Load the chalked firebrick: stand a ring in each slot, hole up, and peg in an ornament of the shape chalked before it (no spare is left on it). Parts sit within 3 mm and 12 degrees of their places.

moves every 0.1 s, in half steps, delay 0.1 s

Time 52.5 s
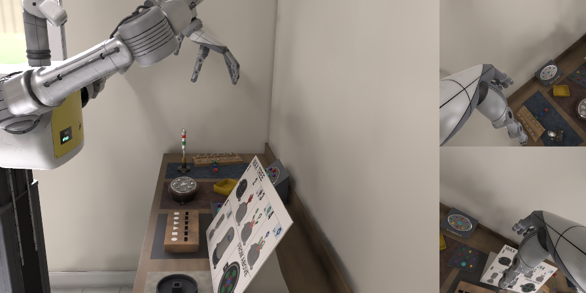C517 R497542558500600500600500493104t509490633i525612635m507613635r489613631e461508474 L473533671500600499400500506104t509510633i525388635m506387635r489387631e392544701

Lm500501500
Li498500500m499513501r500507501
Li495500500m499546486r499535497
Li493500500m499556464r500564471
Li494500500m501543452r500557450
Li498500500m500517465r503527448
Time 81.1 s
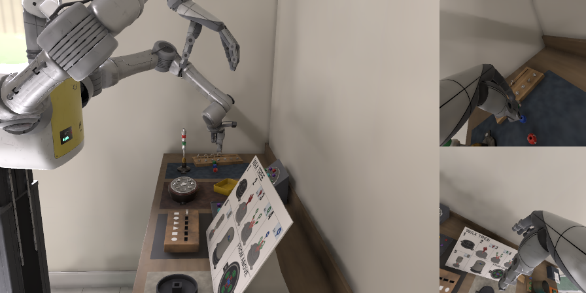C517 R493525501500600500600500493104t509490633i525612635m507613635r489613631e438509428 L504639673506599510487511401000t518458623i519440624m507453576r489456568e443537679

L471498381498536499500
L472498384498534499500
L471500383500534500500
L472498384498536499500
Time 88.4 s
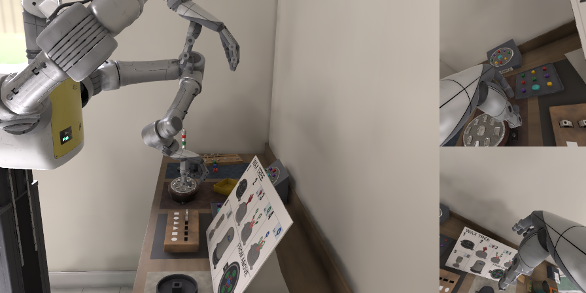C517 R493525500500600500600500493104t509490633i525612635m507613635r489613631e438509428 L483639586513599497414510450009t517467623i518431624m506453580r489457571e472543642

L519498616502464501500
L519498616502464501500e456482572
L519498616503464499500
L519498616504462502500
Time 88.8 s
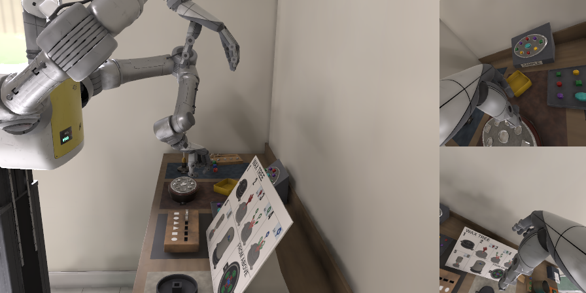C517 R493525501500600500600500493104t509490633i525612635m507613635r489613631e438509428 L488639610512599501429510430009t517467623i518431624m506453580r489457571e463539658

L519498616504462502500
L519498616502464501500
L517498615502464501500
L517498615502464501500
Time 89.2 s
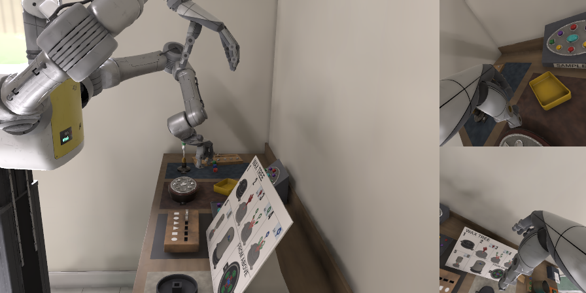C517 R493525501500600500600500493104t509490633i525612635m507613635r489613631e438509428 L492639634510599505450509414009t517467623i518431624m506453580r489457571e451537672

L520498614502464501500
L520498614504464502500e467494528
L520498614504464502500e473496522
L521498612502466501500e477498518
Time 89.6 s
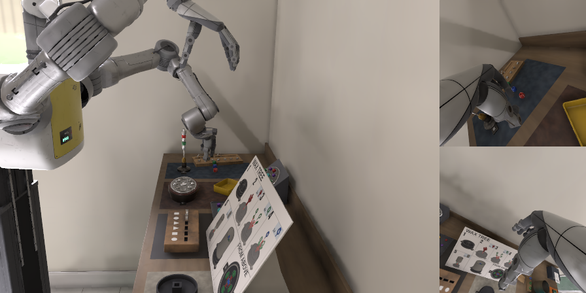C517 R493525501500600500600500493104t509490633i525612635m507613635r489613631e438509428 L496639658507599508473510404009t517467623i518431624m506453580r489457571e443536679

L518498613502464501500e476504519
L520496614503464499500e484508514
L520498614502464501500e491512509
L520498614502464501500
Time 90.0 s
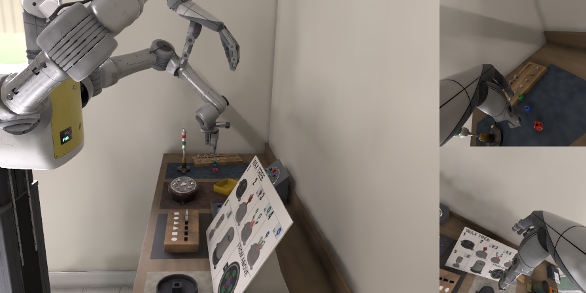C517 R493525501500600500600500493104t509490633i525612635m507613635r489613631e438509428 L500639682504599510498510401009t517467623i518431624m506453580r489457571e439537682

L520498614502464501500
L519506611502466501500
L519514607502468501500
L515530589502472501500
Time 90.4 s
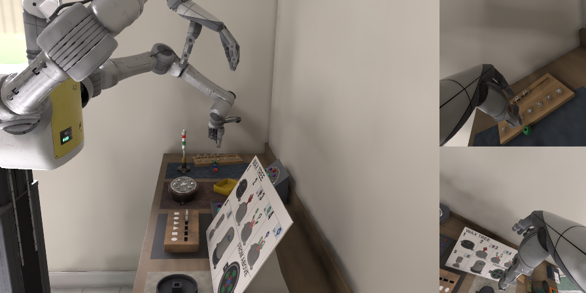C517 R493525501500600500600500493104t509490633i525612635m507613635r489613631e438509428 L504641705499599510523510403009t517467623i518431624m506453580r489457571e440543682

L510540568503478499500
L504542536501488498500
L500534513501496498500
L497518501
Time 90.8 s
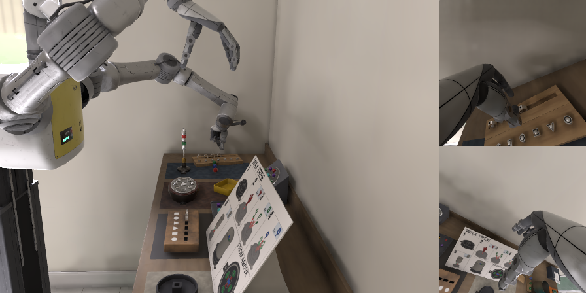C517 R493525501500600500600500493104t509490633i525612635m507613635r489613631e437509428 L506649715498599510533510406009t517467623i518431624m506453580r489457571e444551680

hold
L497498496
hold
L499498497
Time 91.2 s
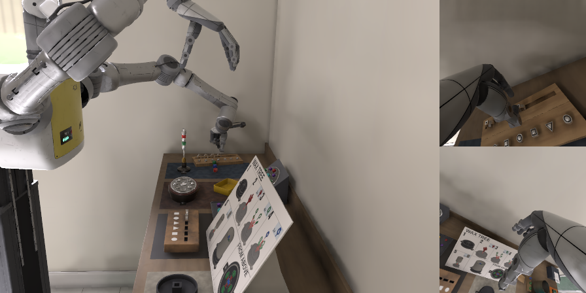C517 R493525501500600500600500493104t509490633i525612635m507613635r489613631e437509428 L506650715498599511533511406009t517467623i518431624m506453580r489457571e444552680

hold
L499502497
L496510498
L496516498
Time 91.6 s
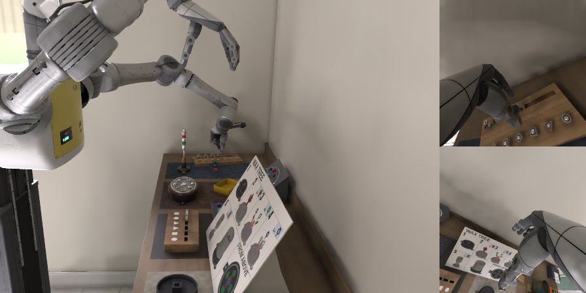C517 R493525501500600500600500493104t509490633i525612635m507613635r489613631e438509428 L506651715498599511533511406009t517467623i518431624m506453580r489457571e445553679

L496516498
L499512497
L499508497
L497504496
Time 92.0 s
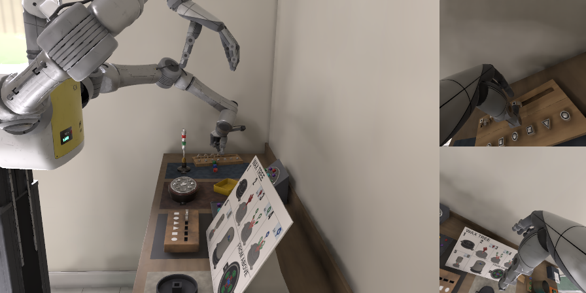C517 R493525501500600500600500493104t509490633i525612635m507613635r489613631e437509428 L506655715498599511533511406009t517467623i518431624m506453580r489457571e446555679

hold
L496498498
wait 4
L497496496
hold
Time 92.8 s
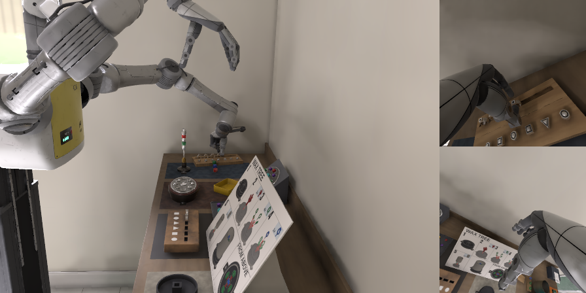C517 R493525501500600500600500493104t509490633i525612635m507613635r489613631e437509428 L506655715498599511533511406009t517467623i518431624m506453580r489457571e446555679

hold
hold
L499496497t501495500i500504500
Lt501494500i500506500
Lt501494500
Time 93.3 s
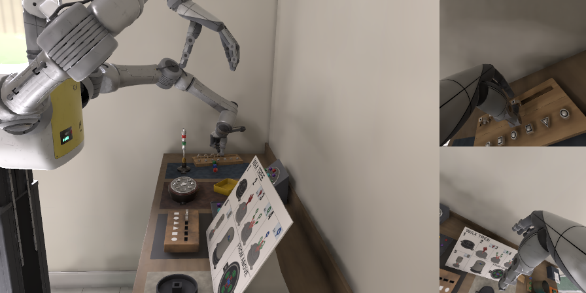C517 R493525501500600500600500493104t509490633i525612635m507613635r489613631e437509428 L506655715499599511533511406004t517464623i518434624m506453580r489457571e446555679

L496496498t501494500i501506500
Lt501494500i501506500
Lt501494499i501506499
Lt500498499
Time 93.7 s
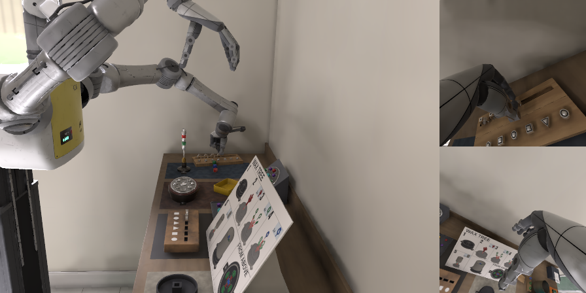C517 R493525501500600500600500493104t509490633i525612635m507613635r489613631e437509428 L506655715499599511533511406000t518457623i519439625m506453579r489457571e446555679

Lt500497499i500503498r500500499
Lm500500498r500500498
Lm500500497r500500497
hold
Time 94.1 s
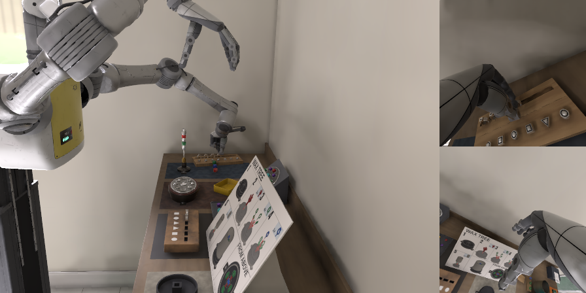C517 R493525501500600500600500493104t509490633i525612635m507613635r489613631e438509428 L506655715499599511533511406000t518457623i519439624m507453578r489457569e446555679

hold
hold
L498496499
hold
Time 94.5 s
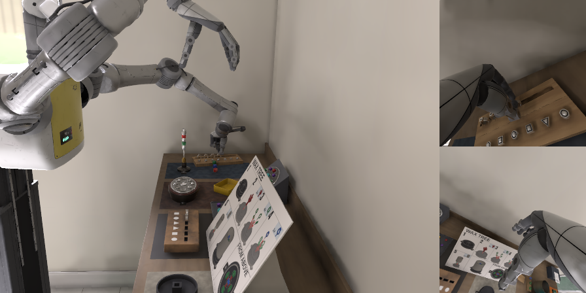C517 R493525501500600500600500493104t509490633i525612635m507613635r489613631e438509428 L506655715499599511533511406000t518457623i519440624m507453577r489457568e446555679

L498494499
Lm500500499r500499499
L497490496
L497484496
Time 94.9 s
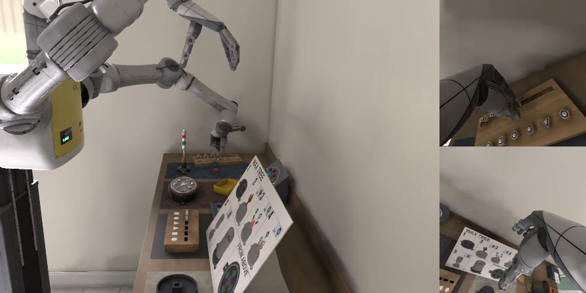C517 R493525501500600500600500493104t509490633i525612635m507613635r489613631e437509428 L506654715498599511533511406000t518457623i519440624m507453576r489456568e445554679

L497476496
L497466494
L496454487500502500500
L492446467500510500500
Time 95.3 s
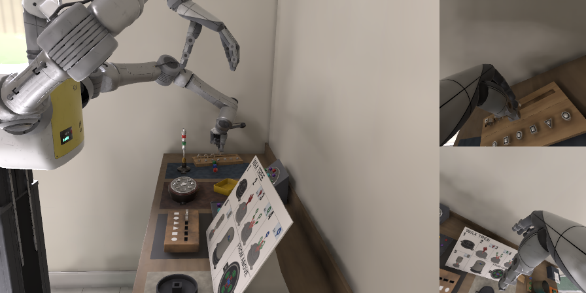C517 R493525501500600500600500493104t509490633i525612635m507613635r489613631e437509428 L506648713499599511532511406000t518457623i519440624m507453576r489456567e444550680

L488446444500516500500
L483456419500524500500e486452506
L481468402500528500500
L480482391500532500500
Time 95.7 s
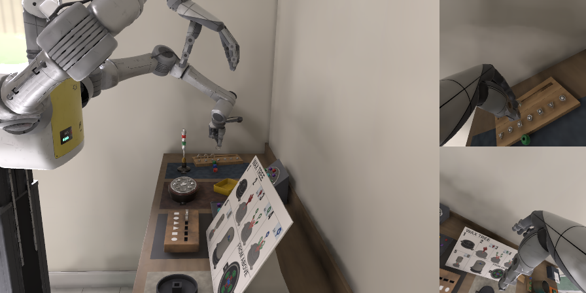C517 R493524501500600500600500493104t509490633i525612635m507613635r489613631e437508428 L503639699501599511517511402000t518457623i519440624m507453576r489456567e439540682

L480492386501532498500
L479498385498532499500
L479498385498532499500
L479498385498534499500
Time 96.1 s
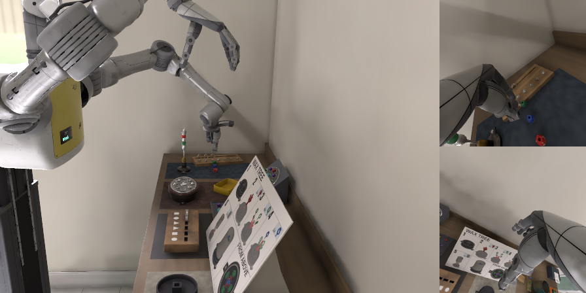C517 R493525501500600500600500493104t509490633i525612635m507613635r489613631e438509428 L499639676505599511494511401000t518457623i519440624m507453576r489456567e440537682

L479498385498534499500e532496474
L479498385498534499500
L479498385500532500500
L479498388500532500500
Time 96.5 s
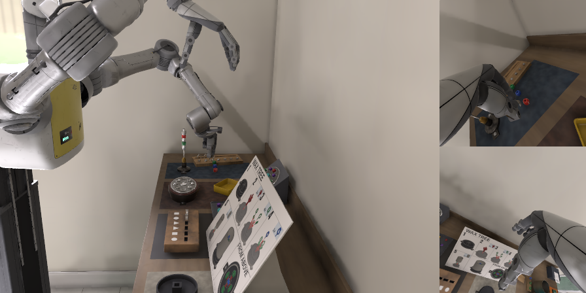C517 R493525501500600500600500493104t509490633i525612635m507613635r489613631e438509428 L496639652508599509471511405000t518457623i519440624m507453576r489456567e446536676

L479498388498534499500
L478498387498534499500
L478498387498532499500e552508444
L479498388498532499500e554504440
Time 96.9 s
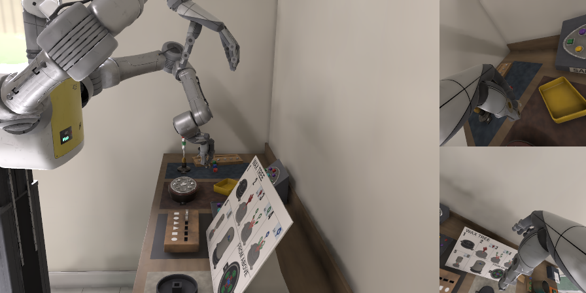C517 R493525501500600500600500493104t509490633i525612635m507613635r489613631e438509429 L492639629511599507449511414000t518457623i519440624m507453576r489456567e456538667

L479498388498534499500
L478498387497534501500
L478500387497534501500
L479498388498534499500
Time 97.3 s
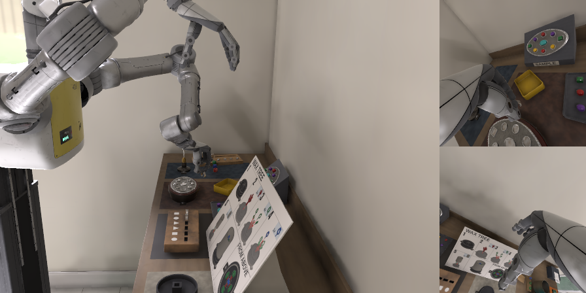C517 R493525500500600500600500493104t509490633i525612635m507613635r489613631e438508428 L488639606512599503431510429000t518457623i519440624m507453576r489456567e466540654

L479500388498534499500
L481498389498532499500
L479498388497532501500
L479498390498534499500
